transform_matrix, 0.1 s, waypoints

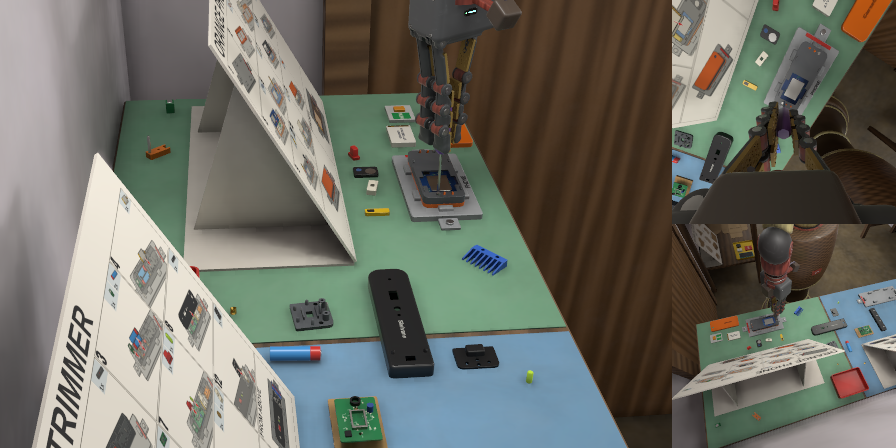R 376 -342 913, -1 0 -100, -96 -28 1, 14. Base. Camera 839 571 1418, -29 -80 -53, -94 33 2
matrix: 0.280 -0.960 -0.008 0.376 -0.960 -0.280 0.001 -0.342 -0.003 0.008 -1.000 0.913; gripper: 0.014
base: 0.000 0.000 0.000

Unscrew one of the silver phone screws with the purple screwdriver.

matrix: 0.280 -0.960 -0.013 0.376 -0.960 -0.280 0.006 -0.341 -0.009 0.011 -1.000 0.917; gripper: 0.005
